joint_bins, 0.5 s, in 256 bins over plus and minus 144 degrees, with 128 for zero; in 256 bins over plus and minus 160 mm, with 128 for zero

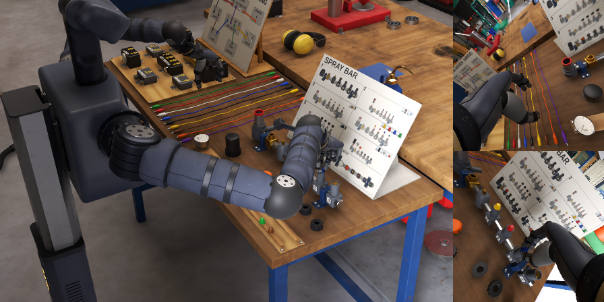R joints 72 44 -80 94 62 -52 24, 618 -149 964, 3 2 -100, 86 50 4, 6, tips 15 35 124, 24 56 125, 7 55 126, -10 41 61, -21 40 55. L joints 92 76 -89 124 59 -73 63, 496 327 1062, 0 0 -100, -98 -18 0, 60, tips 15 -9 124, 24 -84 125, 6 -85 126, -10 -40 66, -21 -39 60. Torso joints 743. Base. Camera -232 -1348 1985, 35 76 -55, 89 -45 -5

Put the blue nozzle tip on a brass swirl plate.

128 128 128 128 128 128 128 43 128 122 129 128 134 128 128 134 128 128 128 128 128 128 128 128 128 128 128 128 128 128 160 128 128 128 128 128 128 128 128 128 128 128 128 128 128 128 128 128 128 128
